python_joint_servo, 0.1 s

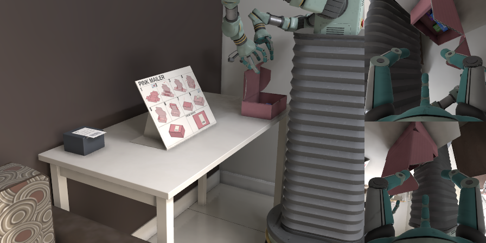R joints 50 52 -47 100 152 -133 -101, 388 -257 1030, -39 39 -83, -91 -32 28, 73, tips 0 -44 147, 39 22 147, -38 22 147. L joints 109 21 -140 108 -34 40 1, 364 29 1025, -39 -47 -79, 90 -36 -23, 72, tips 0 44 146, 39 -22 146, -38 -22 147. Torso joints 493. Base. Camera -150 1988 1373, 40 -87 -30, -91 -42 0
right.servo_j([0.875, 0.904, -0.819, 1.750, 2.647, -2.322, -1.756])
right.gripper.move(0.073)
right.move_thumb(0.000, -0.044, 0.147)
right.move_index(0.039, 0.022, 0.147)
right.move_middle(-0.038, 0.022, 0.147)
left.servo_j([1.899, 0.359, -2.445, 1.888, -0.591, 0.701, 0.014])
left.gripper.move(0.072)
left.move_thumb(0.000, 0.044, 0.146)
left.move_index(0.039, -0.022, 0.146)
left.move_middle(-0.038, -0.022, 0.147)
torso.move(0.493)
base.move(0.000, 0.000, 0.000)

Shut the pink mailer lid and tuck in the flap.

right.servo_j([0.894, 0.865, -0.837, 1.713, 2.638, -2.326, -1.740])
right.move_index(0.039, 0.023, 0.147)
right.move_middle(-0.039, 0.023, 0.147)
left.servo_j([1.823, 0.211, -2.334, 1.538, -0.778, 1.119, -0.125])
left.gripper.move(0.073)
